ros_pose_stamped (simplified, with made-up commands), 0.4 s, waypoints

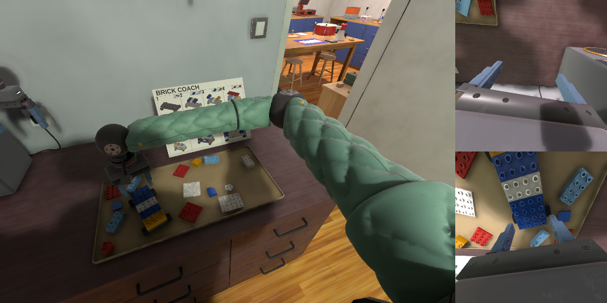R 606 202 77, 0 0 -100, -43 90 0, 71. L 775 520 262, 0 0 -100, 0 100 0, 110. Camera 146 -11 607, 73 -16 -66, -21 -98 1
right_pose: {position: {x: 0.6062, y: 0.2021, z: 0.0773}, orientation: {x: 0.223, y: -0.975, z: 0.000, w: 0.000}}
right_gripper: {position: 0.0714}
left_pose: {position: {x: 0.7746, y: 0.5201, z: 0.2619}, orientation: {x: 0.000, y: -1.000, z: 0.000, w: 0.001}}
left_gripper: {position: 0.1100}

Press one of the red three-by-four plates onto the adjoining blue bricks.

right_pose: {position: {x: 0.6644, y: 0.1394, z: 0.0791}, orientation: {x: -0.005, y: -1.000, z: 0.001, w: 0.001}}
right_gripper: {position: 0.0524}
left_pose: {position: {x: 0.7751, y: 0.5199, z: 0.2614}, orientation: {x: 0.000, y: -1.000, z: 0.000, w: 0.001}}
